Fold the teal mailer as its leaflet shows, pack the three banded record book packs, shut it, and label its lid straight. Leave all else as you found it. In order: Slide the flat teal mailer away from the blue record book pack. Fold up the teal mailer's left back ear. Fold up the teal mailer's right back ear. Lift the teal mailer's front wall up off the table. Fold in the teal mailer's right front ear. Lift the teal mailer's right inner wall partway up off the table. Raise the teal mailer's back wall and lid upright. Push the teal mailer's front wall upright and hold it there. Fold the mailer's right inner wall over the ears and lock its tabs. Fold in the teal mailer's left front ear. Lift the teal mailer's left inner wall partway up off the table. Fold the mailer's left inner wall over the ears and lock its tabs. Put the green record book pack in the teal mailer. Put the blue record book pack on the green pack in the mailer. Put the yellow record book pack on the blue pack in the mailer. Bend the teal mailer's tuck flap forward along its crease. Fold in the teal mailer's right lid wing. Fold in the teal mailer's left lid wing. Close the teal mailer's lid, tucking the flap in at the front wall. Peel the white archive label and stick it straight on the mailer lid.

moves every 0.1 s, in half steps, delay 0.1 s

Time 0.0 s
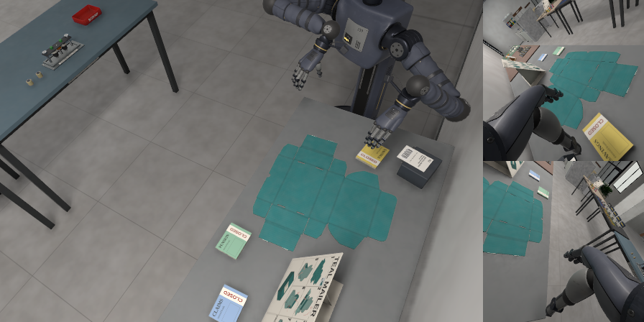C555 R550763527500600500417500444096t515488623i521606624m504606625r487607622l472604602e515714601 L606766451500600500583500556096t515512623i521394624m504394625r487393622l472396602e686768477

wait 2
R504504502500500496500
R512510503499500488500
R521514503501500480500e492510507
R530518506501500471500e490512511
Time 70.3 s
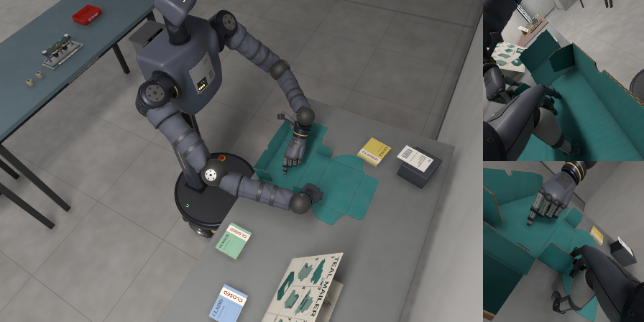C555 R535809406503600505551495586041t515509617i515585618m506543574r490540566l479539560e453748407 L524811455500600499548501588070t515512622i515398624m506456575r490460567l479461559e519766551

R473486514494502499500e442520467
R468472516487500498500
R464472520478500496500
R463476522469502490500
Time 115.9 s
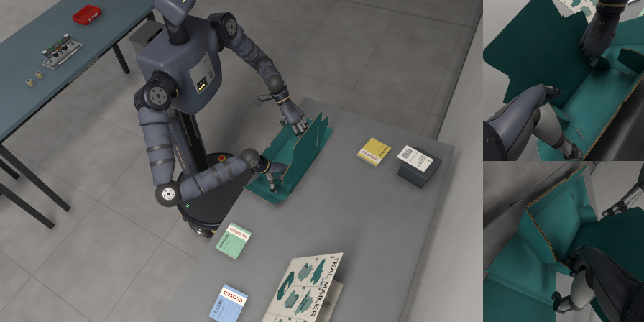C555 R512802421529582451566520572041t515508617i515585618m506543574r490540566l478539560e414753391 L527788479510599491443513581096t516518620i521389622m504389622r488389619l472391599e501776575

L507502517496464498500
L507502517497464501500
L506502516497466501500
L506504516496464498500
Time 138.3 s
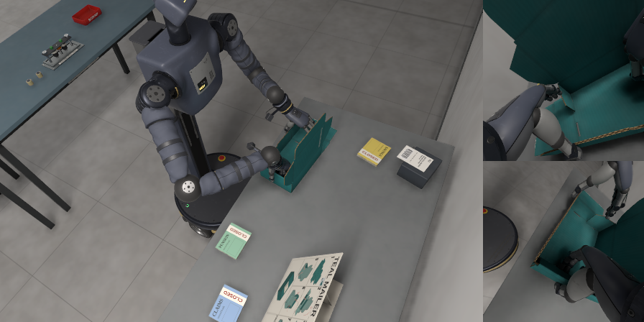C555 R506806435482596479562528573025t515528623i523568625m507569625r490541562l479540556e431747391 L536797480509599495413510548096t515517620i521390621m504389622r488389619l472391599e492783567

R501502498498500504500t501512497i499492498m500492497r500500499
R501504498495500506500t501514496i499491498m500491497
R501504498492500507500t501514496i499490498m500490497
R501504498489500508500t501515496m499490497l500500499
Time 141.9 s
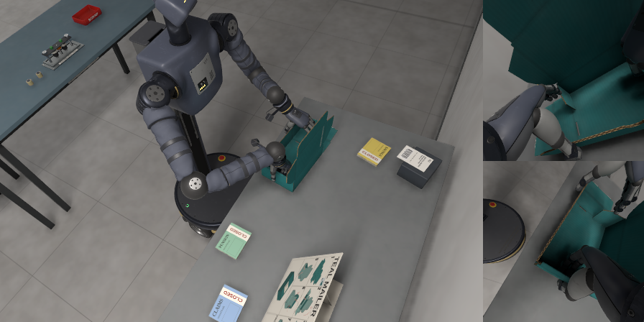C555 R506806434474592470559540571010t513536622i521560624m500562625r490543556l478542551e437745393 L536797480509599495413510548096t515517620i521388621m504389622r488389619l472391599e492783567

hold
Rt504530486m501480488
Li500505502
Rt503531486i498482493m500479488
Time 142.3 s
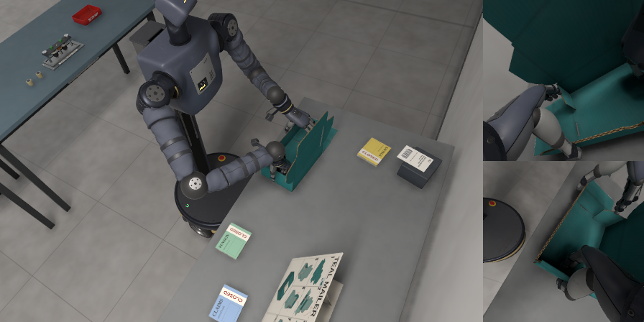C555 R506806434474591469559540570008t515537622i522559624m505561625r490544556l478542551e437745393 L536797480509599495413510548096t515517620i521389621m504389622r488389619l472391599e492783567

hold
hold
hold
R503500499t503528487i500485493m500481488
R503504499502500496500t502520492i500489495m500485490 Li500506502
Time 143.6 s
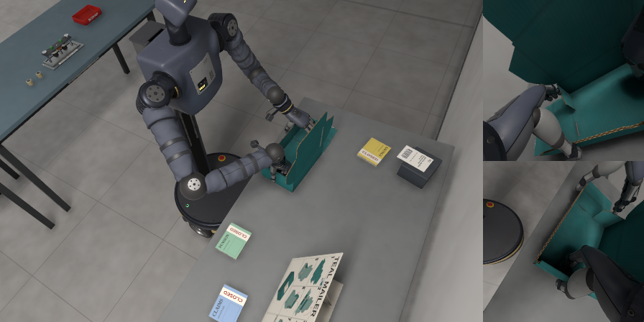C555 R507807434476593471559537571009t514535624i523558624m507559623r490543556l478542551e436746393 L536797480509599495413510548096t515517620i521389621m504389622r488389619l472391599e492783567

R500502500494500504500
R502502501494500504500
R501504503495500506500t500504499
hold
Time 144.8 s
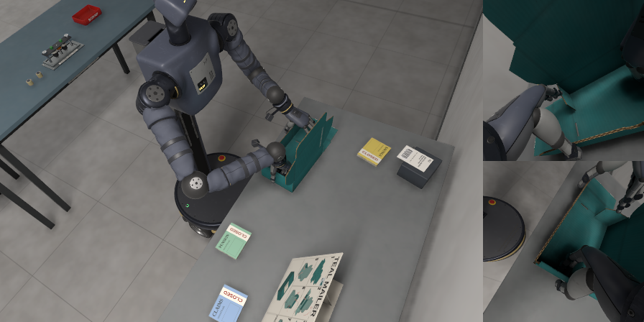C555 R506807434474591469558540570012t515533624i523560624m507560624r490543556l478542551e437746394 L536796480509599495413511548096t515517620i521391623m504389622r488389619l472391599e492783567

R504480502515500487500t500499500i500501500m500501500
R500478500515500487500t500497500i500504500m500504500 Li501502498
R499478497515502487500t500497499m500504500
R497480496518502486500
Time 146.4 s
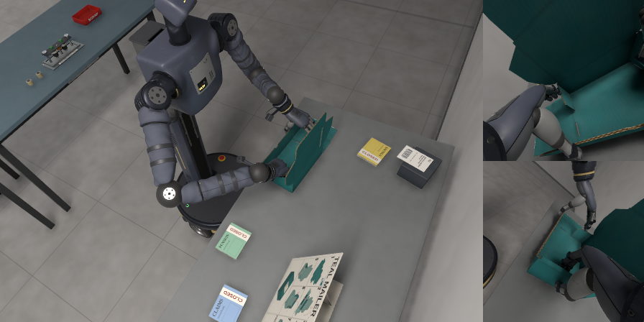C555 R507802434505600506564492577019t515531624i524565625m506566625r490541560l479541554e416748388 L536797480509599495413510548096t515517620i521389621m504389622r488389619l472391599e492783567

Rr500499502
Rr500500502l500499502 Li501504502
Rt500505499i499497499m500497499r500500502
R499504497t502518495i499491497m500491497r500500501 L500506500
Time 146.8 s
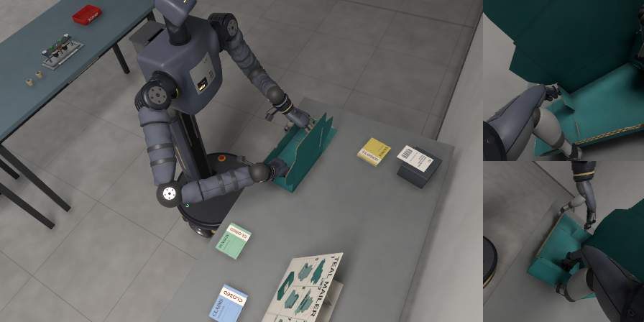C555 R507802434505600506564492577021t515529624i524565626m506566625r490541561l478540556e416748388 L536797480509599495413510548096t515517620i520389622m504389622r488389619l472391599e492783567

R498504495t502519494i499491497r500500499l501501499 L501506498
Rt502519494i499492498m499492497 L504508497
Rt502518494i499494499m499494498r500500498
R501504498t502519493i499493498m499493497l500500499
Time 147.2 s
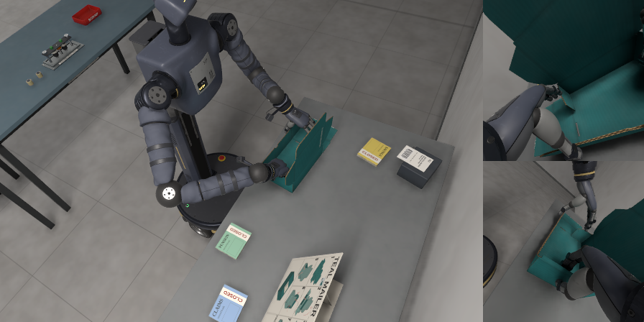C555 R507802433505600506564492577011t516534623i523560624m506561624r490542561l479540555e416748388 L536797480509599495413511548096t515518620i521390622m504389622r488389619l472391599e492783566

R501504498503500499500t502520492i499492497m500492497 Li500503500
Rt502521492i499492497m500492497r500500499l500500499
Rt502522491i499491497m500492497
Rt502523490m499491496 Li500502501
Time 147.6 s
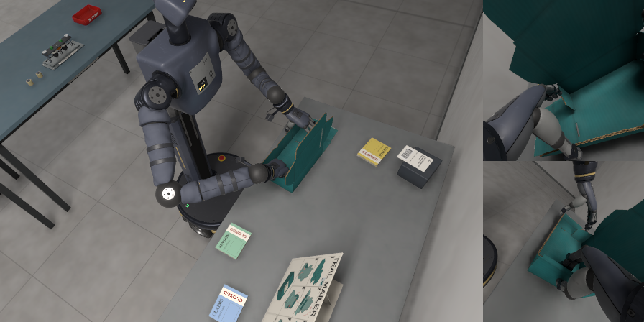C555 R506802433506600506563492577008t516536623i523559624m506559624r490542560l478540554e415748388 L537797480509599495413511548096t515518620i521390621m504389622r488389619l472391599e492783566

Rt502524490i498490497m499490496r500500499l500501499
R502504501t502525489i498490496
R502504501499502502500t502526489i498489496m500490495
Rt503527488m500489495
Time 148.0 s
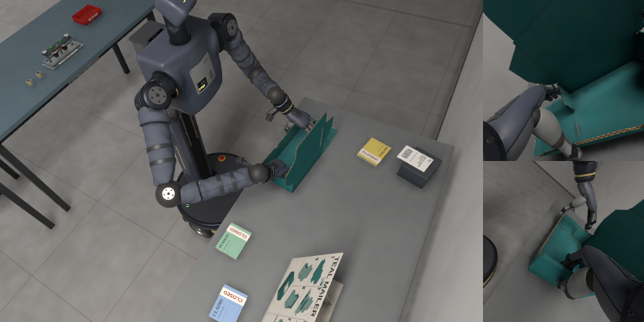C555 R506802433506600506563492577006t515537623i523558624m506558624r490543559l478541553e415748388 L537797480509599495413511548096t515518620i521389621m504389622r488389619l472391599e492783566

R502506501499500502500 Li501503502
R502506501499500502500t503528486i498488495m499489494r500500499l501500499 Lt500499501
hold
R502508501501500503500t503529486i498487495m499488494r500500499l500500499
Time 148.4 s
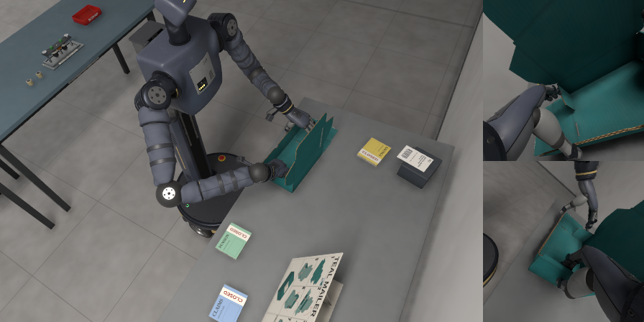C555 R506802433505600504564494577005t516537623i523557624m506558624r490543558l478541553e416748388 L536797480509599495413511548096t515518620i521389622m504389622r488389619l472391599e492783566

R502508501500500504500t503530485i498487494m499487494
Lt501498500
Rt504532483i497486494m500487493r500500499
Lt501498500
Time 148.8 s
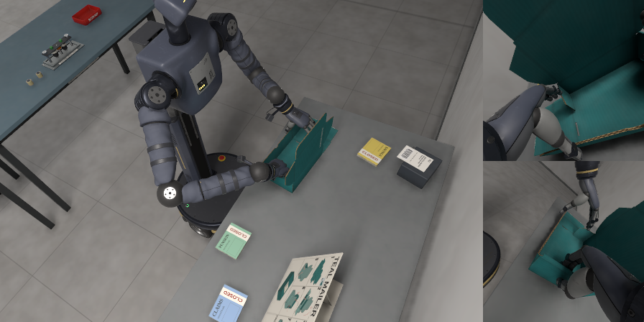C555 R506802433503600503563496577004t515538623i524557624m505557624r490543558l478541552e417748388 L536797480509599495413511548096t515518620i521389622m504389622r488389619l472391599e492783566

Rt504533482i497486494m499486493r500500499l500501499 Li500503501
hold
L503502499500500500500
hold
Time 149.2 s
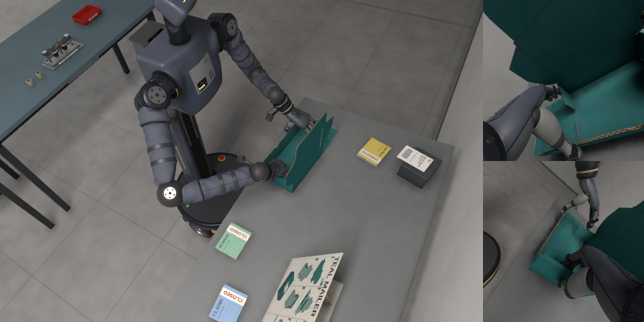C555 R506802433503600503563496577004t515538622i523557624m505557624r490544557l478542551e417748388 L536797480509599495413511548096t515516620i521389622m504389622r488389619l472391599e492783566

Li500503500
Lt500501500
L503500499500500500500
Li499502501
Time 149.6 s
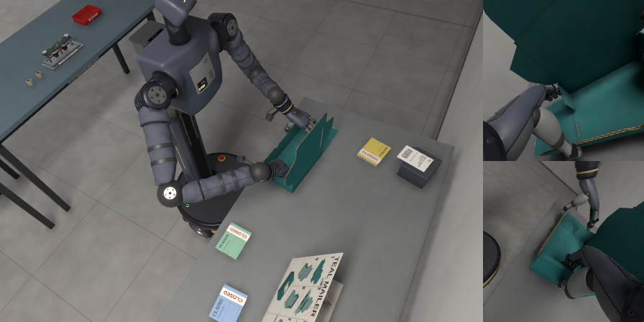C555 R506802433503600503563496577004t515538622i523557624m504557624r490544557l478542551e417748388 L537797480510599494413511548096t515516620i521390621m504389622r488389619l472391599e492783567

hold
L500502500i500500501
Lt500502499i500498499m500498499r500498499l500499499
R503510499504502497500t504532482i497485493m501486492r500499499 Li500497499
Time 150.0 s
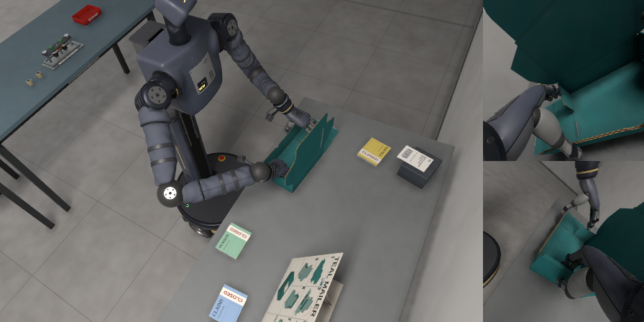C555 R506802433503600503563496577003t515538622i523557624m504557624r490544557l478542551e417748388 L537796480510599494413512548096t515517620i521391622m504389622r488389619l472391599e492783567

R503516499504502495500
R500522500504502497500 Li500498499
R498528499502502501500
R500536500500502504500t505533482
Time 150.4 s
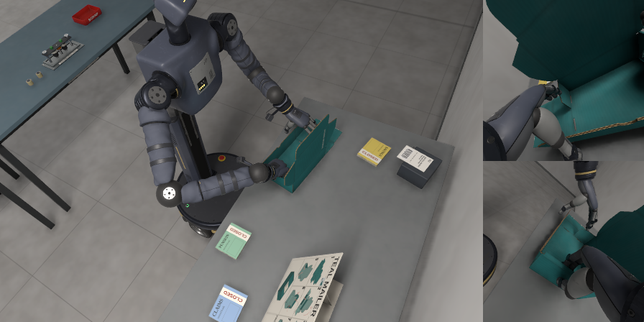C555 R507802433506600505563493577003t515538622i522557624m504557623r490544556l478542551e416749388 L537796480510599494413512548096t515519619i521388621m504387621r488387618l472390598e492783567

R500542500497502505500
R500544500499502506500
hold
hold
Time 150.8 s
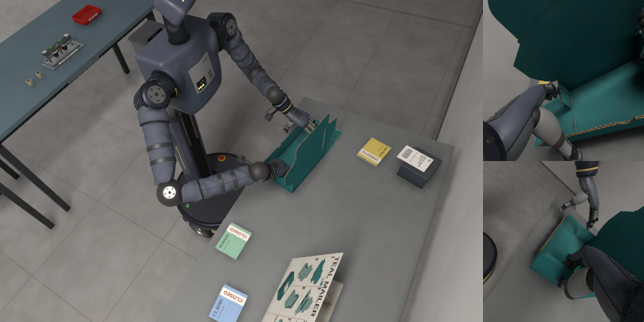C555 R507803434505600503564495577003t516538622i522556623m504556623r490544555l478542551e417749388 L536796480510599494413512548096t515519619i521387620m504387621r488387618l472390598e492783567

hold
hold
L509502495503500504500
L509504495504500506500
hold
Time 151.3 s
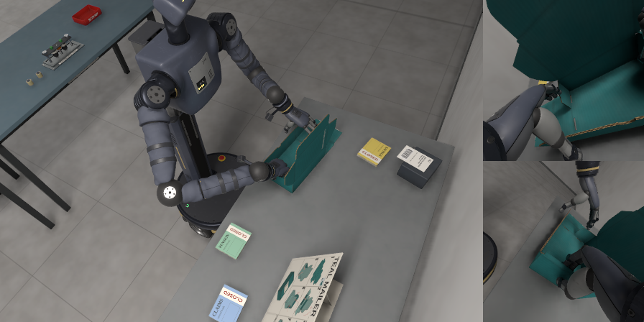C555 R507803434505600502564495577003t516538622i522556623m504556623r490544555l478542551e417749388 L536796480509599495413511548096t515519619i521387620m504387621r488387618l472390598e492783566

L506504496
hold
Rt504530486i499487495m501488494
Rt501514495i500494498m501495498r500500501
R498544499t500499500i499500500m499500500
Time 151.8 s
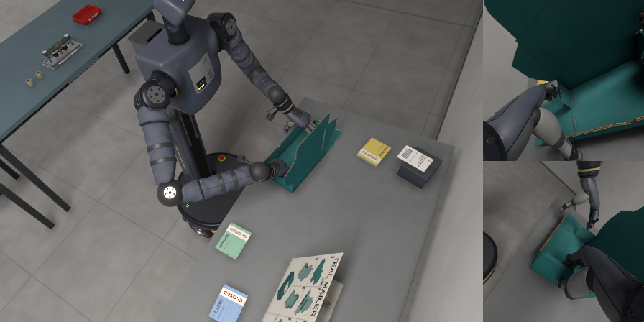C555 R507803434505600502564495577003t516538622i523556623m506556623r490544555l478542551e417749388 L536796480508600495413509548096t515519619i521387620m504387621r488387618l472390598e493783566

Rt500499500i499502500m498502500
R496544498t500500499m499502500r500500501
hold
R492540494i500499500r500500501
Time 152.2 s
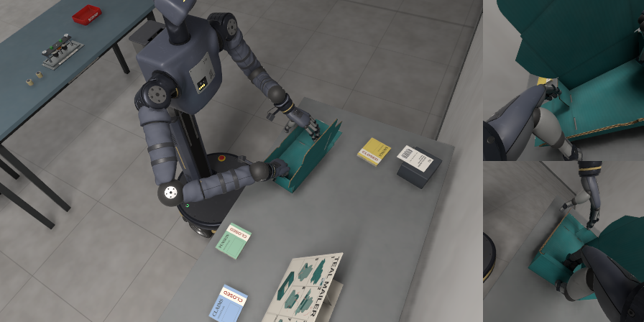C555 R508804434506600502564494577010t516532623i522557623m504557623r490543553l478542551e417749389 L537796480508600495413509548096t515519619i521387620m504387621r488387618l472390598e493783566

R492540494t500505499r500500502
Rt500506499
hold
Rt499507498r499501504
Rt499508498
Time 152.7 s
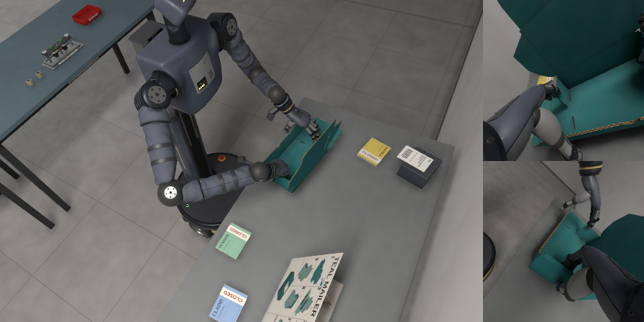C555 R508804434506600502564494577010t516532623i522556623m504558623r490543552l478542551e417749389 L537796480508600495413509548096t515519619i521387620m504387621r488387618l472390598e493783566

R495538497 L504492497
R496538500t500509497r500501505 L502478496
R497538501 L515482496499506497500
R497540501t500511497r500501505 L535504497497512492500
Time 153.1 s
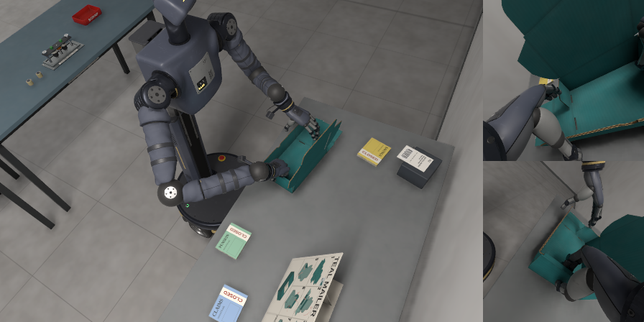C555 R508804434507600502564495577010t516532623i522556623m504558623r490543553l478542551e417749389 L536793480508600495413510549096t515519619i521387620m504387621r488387618l472390598e494782565

R497540501t500512496r499502506 L537518498496510494500
Rt500513496 L522520495
Rt500514495r499502506 L510514494500502500500
Rt500515494r499502506
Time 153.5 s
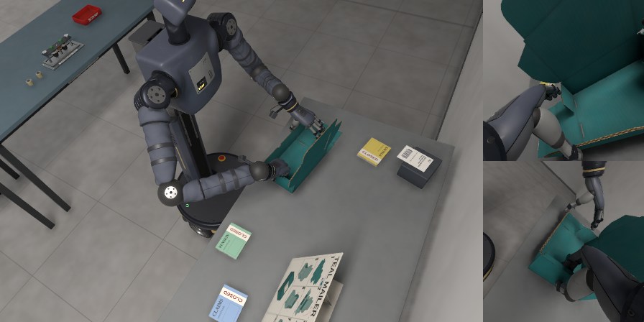C555 R508804434507600501564495576009t516532623i522556623m504558623r490544554l478542551e417750389 L542795480512599493417514553096t515519619i521387620m504387621r488387618l472390598e495781568

Rt501515494r500502506
Rt501515495r500502506
Rt501516495
Rt501516494
Rt500502501i502501502m502500503r500498513l501497509 L505502498t500504498i500494496m500494496r500494495l500494495
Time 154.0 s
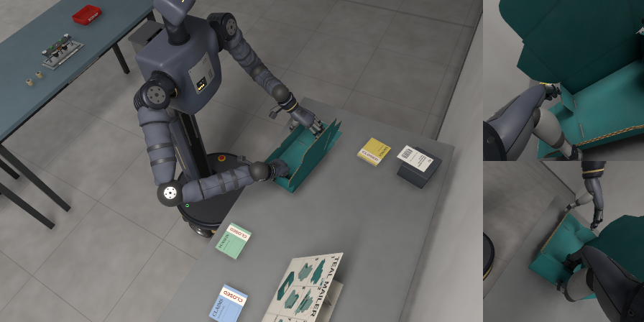C555 R508804434507600502564494576008t516534622i522556623m504558623r490544555l478542551e417750389 L541796480512599493417514554096t515519619i521387620m504387621r488387618l472390598e495781568

R499536502t499497502r500497511 L504494500t502507496i500493496m500493496r500493495
R497534501t499497501i501499501m502498501r500497510 L502480501
Rt500499501i500495500m500495500 L498462504t499502498
Ri500495500m500494500 L496456505t498500499
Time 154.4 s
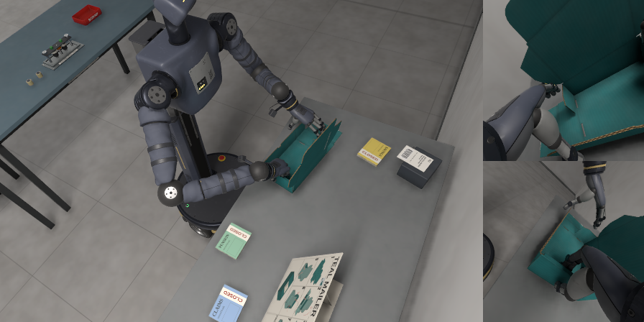C555 R508804434507600502564494576012t515529624i524556625m506557625r490541558l478539560e417750389 L541792481512599493417514554096t517526616i521381616m504380618r488380614l472384593e496781568

Ri500495500m500495500 L499474502
Rt500508498i499499499m500499498r500499508l501500499 L504494497
Rt502519494i498494497m499495496r500500506l501500498
Rt503531488i497489494m499490493r500500504l501500497
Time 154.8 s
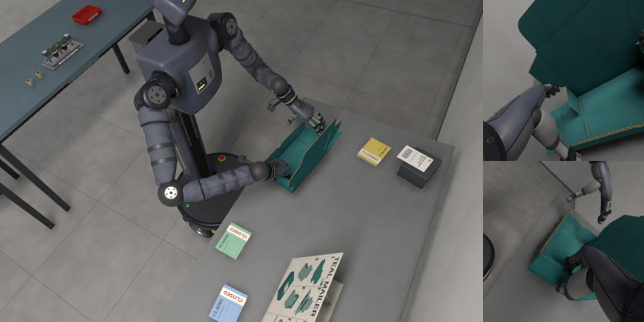C555 R508804434507600502564494576007t515530625i523552625m506552624r490541558l479539559e417750389 L540787481512599493417514554096t515525615i521381616m504380617r488380613l472384593e497780567

Rt504535484i497487493m499487492r500501501
Rt504536484i497486493m499487493r500500501l501500497
Rt504535484r500500501 L502504496
Rr500500501l501500498
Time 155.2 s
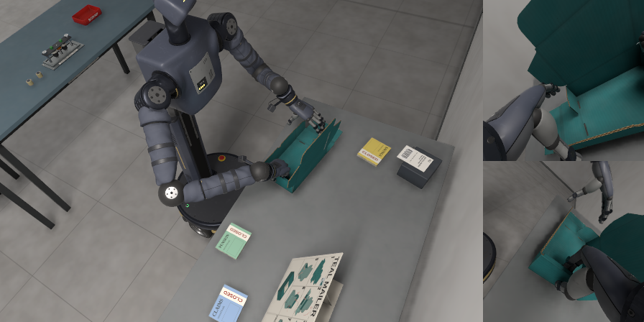C555 R508804434505600502564495577003t515532624i521550624m505550623r490543555l479539556e418750389 L540787481512599493417514554096t515525615i521381616m504380617r488380613l472384593e498780567

Rl500500498 L502502496
L502502496
Rr500500501l500500498
hold
Lt500500501i499501501m500503500
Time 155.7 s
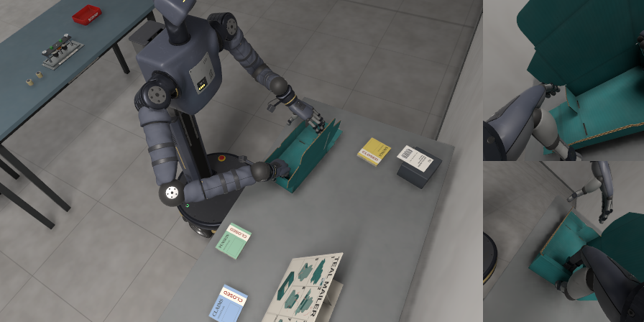C555 R508804434505600503564495577003t515532624i520550624m505550623r490544555l479539553e418750389 L540787481512599493417514554096t515525615i521381616m504380617r488380613l472384593e497780567

Rl500501499 Lt500497503i498505503m500522502r499511504l500503503
Lt500492506i496510506m500559488r500551500l501527513
Lt502489506i495511506m501564469r501571476l505563503
Lt501490505i497509504m503546458r503560452l507570472
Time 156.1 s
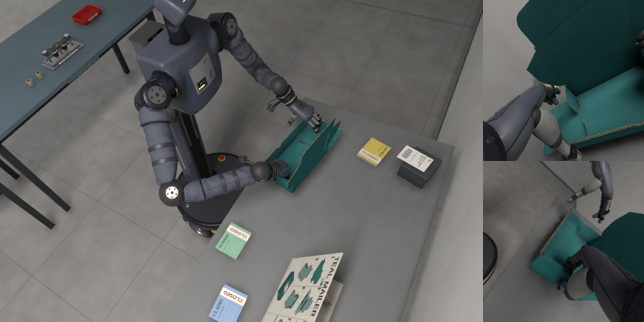C555 R508804434504600503564495577003t515532624i520550624m505550623r490544555l478540552e418750389 L540787481512599493417514554096t515520620i518387621m504426613r488417617l473403604e497780567

Rl500501499 Lt500494502l505543457
Lt499497501m501505487r501506477l502512466
Lm500501495l501501488
hold
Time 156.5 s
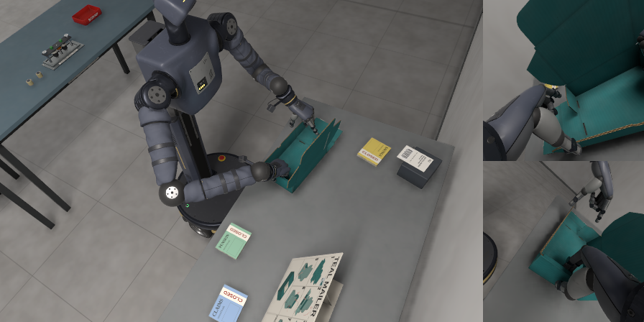C555 R508804434504600503564495577003t515532624i520550624m505550623r490544555l478541551e418750389 L540787481512599493417514554072t515512623i516394624m506456576r490460569l479461563e497780567

L494504504498508499500t500486502i499514502r500500498l500500497
L475508515496520498500t500483500i499518499
L461512525495530497500t500486498i500515496
L457512528493534496500t500491492i500512486
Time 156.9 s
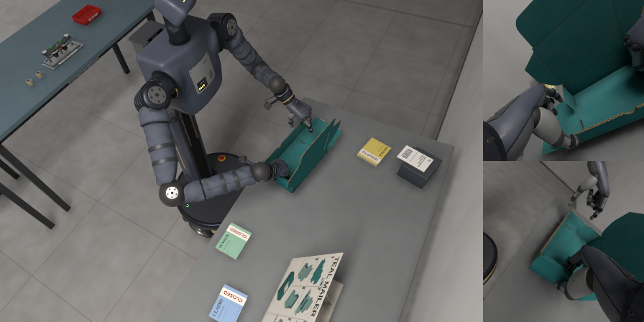C555 R508804434504600503564495577003t515532624i520550624m505550623r490544555l478541551e418750389 L536788483512599490423516561049t515498624i515411624m506456574r490460566l479461560e496780571

L458510526493534496500t501489485i501511485
L462510524492534498500t501491486i501506491
L469512523492534498500i501503496
L481512520493534496500t499499499i500500499
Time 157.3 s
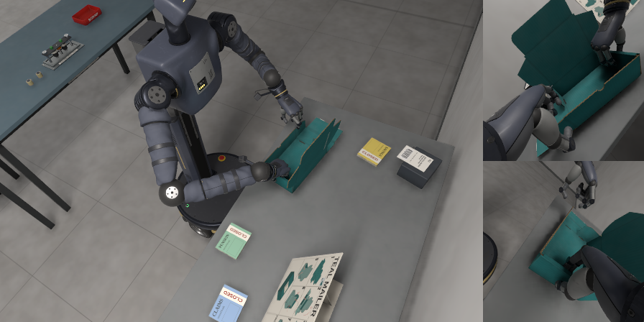C555 R508804434504600503564495577003t515532624i520550624m505550623r490544555l478541551e418750389 L526789489511598481441522578031t516485609i516423609m506456574r490460566l479461559e493775589

L496512518495534497500t500492500i501507498m500500498r500500498l500499498
L509512513494534499500t500496499i500502499m500501500r501500500l501500500
L520512510492534498500t501491496i501507497m500500498r500500498l501500499
L530510508493534496500t500503498i500497500m500500501r500500501l500500501
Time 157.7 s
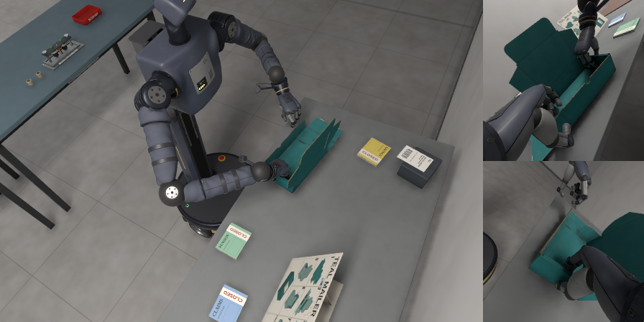C555 R508804434504600503564495577003t515532624i520550624m505550623r490544555l478541551e418750389 L525792493508596474464527589023t516479608i517427607m506457573r490460565l479461559e496764603

L537510507495532497500l500500501
L544510506494532499500
L547512505492534498500
L550512507493532496500
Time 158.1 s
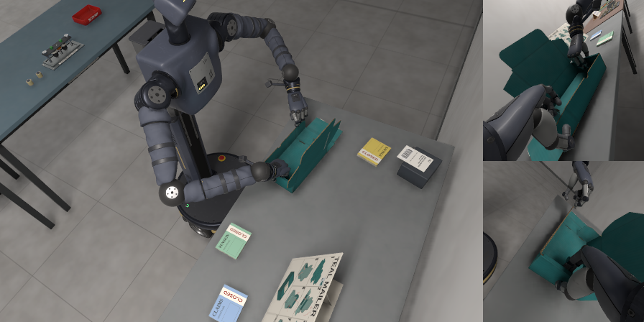C555 R508804434504600503564495577003t515532624i520550624m505550623r490544555l478541551e418750389 L533793495503595468487532594027t516482606i517424607m506457574r490460566l479461560e507750608

L538508503494526499500e523484489
L519502498
hold
L500502496500500500500
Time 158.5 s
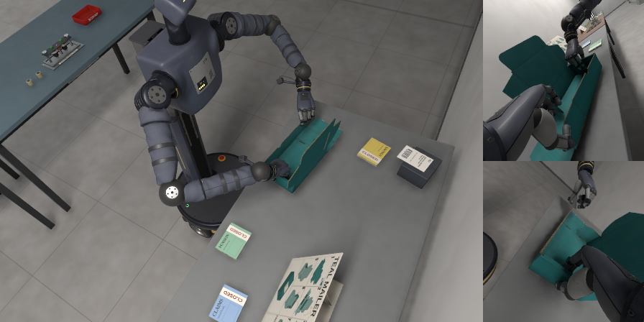C555 R508804434504600502564495577003t515532624i520550624m505550623r490544555l478541551e418749389 L539794495499593464501536593027t516482606i517424607m506457574r490460566l479461560e513745607

hold
hold
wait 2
L503500499
hold
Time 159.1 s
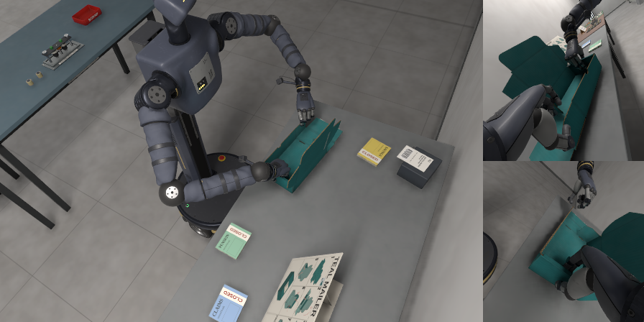C555 R508804434504600503564495577003t515532624i520550624m505550623r490544555l478541551e418749389 L538794495500593464501536593027t516482606i517424607m506457574r490460566l479461560e513745607

hold
hold
L504528495
L506550492500504500500
L514538485500514500500
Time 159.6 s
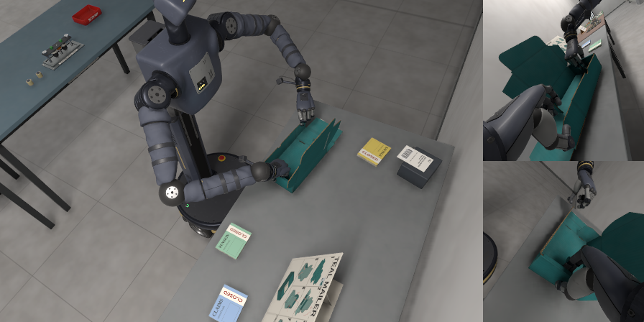C555 R508804434504600503564495577003t515532624i520550624m505550623r490544555l478541551e418749389 L538796495500593464501536593027t516482606i517424607m506457574r490460566l479461560e512746607

L523514476502524501500
L523500471502532501500
L516498472500536500500
L513498469500536500500
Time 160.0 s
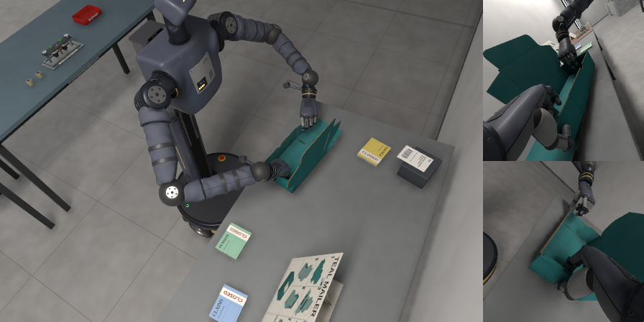C555 R508804434504600503564495577003t515532624i520550624m505550623r490544555l478541551e418749389 L541801491494593465516536592027t516483606i517424607m506457574r490460566l479461560e515753598

L512500461500534500500
L506500447500532500500
L497500434502530501500
L479500430502522501500
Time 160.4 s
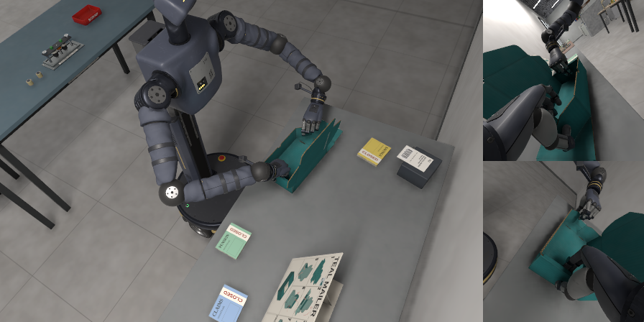C555 R508804434504600503564495577003t515532624i520550624m505550623r490544555l478541551e418749389 L543800484485593467540536584027t516483606i517424607m506457574r490460566l479461560e520757584

L463502435500516500500
L447502450500514500500e503508466
L436504467500514500500e499506484
L429504485500514500500t500499500
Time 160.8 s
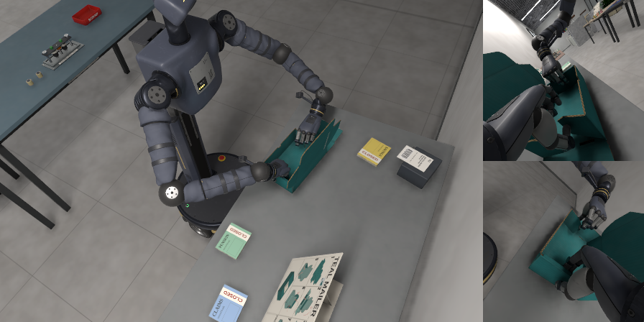C555 R508804434504600503564495577003t515532624i520550624m505550623r490544555l478541551e418749389 L534800471480593470552536578027t516483606i517424607m506457574r490460566l479461560e523759571

L430506502500512500500
L457504506
L488504501501502503500
L501504498
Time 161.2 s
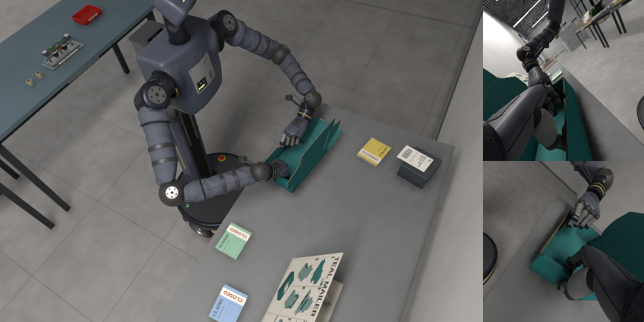C555 R508804434504600503564495577003t515532624i520550624m505550623r490544555l478541551e418749389 L521800470479593472558535573027t514482606i517424607m506457574r490460566l479461560e521761572

Lt502500500
hold
Lt503501500
L508502497500498500500
R497530501500500504500 L543502494500492500500t504501500
